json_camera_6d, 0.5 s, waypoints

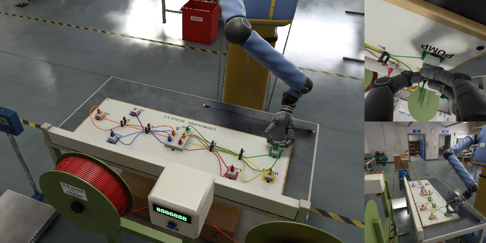R 461 121 1584, -32 93 -16, 95 33 -2, 0, tips 0 -14 161, 15 -2 156, -15 16 162. Base. Camera 1184, 0 -76 -64
{"arm": {"position": [0.461, 0.121, 1.584], "rotation": [-0.037, 0.160, 0.986, 0.945, 0.326, -0.018], "gripper": 0.000, "thumb": [0.000, -0.014, 0.161], "index": [0.015, -0.002, 0.156], "middle": [-0.015, 0.016, 0.162]}, "base": [0.000, 0.000, 0.000]}

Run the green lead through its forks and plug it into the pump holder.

{"arm": {"position": [0.464, 0.118, 1.592], "rotation": [-0.022, 0.168, 0.986, 0.947, 0.321, -0.033], "gripper": 0.000, "thumb": [0.000, 0.004, 0.149], "index": [0.015, -0.007, 0.152], "middle": [-0.015, -0.006, 0.148]}, "base": [0.000, 0.000, 0.000]}
